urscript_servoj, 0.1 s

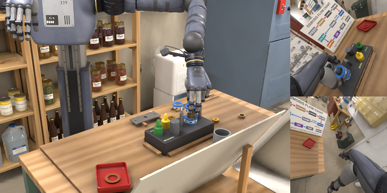R joints 113 21 -87 105 -103 91 -96, 507 -4 1224, 0 0 -100, 100 0 0, 96, tips 15 -12 123, 21 106 124, 4 106 125, -13 107 122, -28 104 102. L joints 61 89 -79 101 70 -38 27, 491 495 962, -1 -2 -100, -100 -7 1, 36, tips 15 -21 124, 24 -72 126, 6 -71 125, -10 -42 56, -22 -41 51. Torso joints 763. Base. Camera 1510 294 1445, -92 4 -40, 4 100 0
servoj([1.9653, 0.3706, -1.5207, 1.8370, -1.8062, 1.5921, -1.6832]) # right
rq_move(0) # right
set_thumb([0.015, -0.012, 0.123]) # right
set_index([0.021, 0.106, 0.124]) # right
set_middle([0.004, 0.106, 0.125]) # right
set_ring([-0.013, 0.107, 0.122]) # right
set_little([-0.028, 0.104, 0.102]) # right
servoj([1.0663, 1.5496, -1.3840, 1.7708, 1.2292, -0.6598, 0.4648]) # left
rq_move(160) # left
set_thumb([0.015, -0.021, 0.124]) # left
set_index([0.024, -0.072, 0.126]) # left
set_middle([0.006, -0.071, 0.125]) # left
set_ring([-0.010, -0.042, 0.056]) # left
set_little([-0.022, -0.041, 0.051]) # left
set_torso([0.763])
set_base([0.000, 0.000, 0.0000])

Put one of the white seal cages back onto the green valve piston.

servoj([1.9657, 0.3708, -1.5205, 1.8381, -1.8061, 1.5926, -1.6825]) # right
servoj([1.0618, 1.5477, -1.3869, 1.7678, 1.2315, -0.6543, 0.4638]) # left
rq_move(199) # left
set_thumb([0.016, -0.044, 0.118]) # left
set_index([0.022, -0.059, 0.123]) # left
set_middle([0.006, -0.061, 0.121]) # left
set_little([-0.021, -0.041, 0.051]) # left
set_base([0.000, 0.000, 0.0002])
